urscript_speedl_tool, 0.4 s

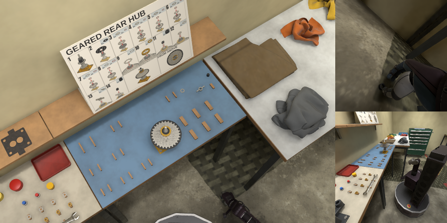R 331 2214 374, -1 100 0, -40 0 92, 23, tips 13 22 104, 20 58 105, 5 58 105, -8 34 55, -18 33 50. Base. Camera 2256, -1 92 40, 100 1 0

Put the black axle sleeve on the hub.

speedl(in_tool([0.001, 0.003, 0.003, 0.00, 0.00, 0.00]), a=5)
rq_move(172)
set_thumb([-0.004, -0.023, 0.004])
set_index([0.000, 0.013, 0.002])
set_middle([0.000, 0.011, 0.002])
set_ring([0.000, -0.001, 0.004])
set_little([-0.001, 0.000, 0.002])
set_base([0.000, 0.000, 0.000])
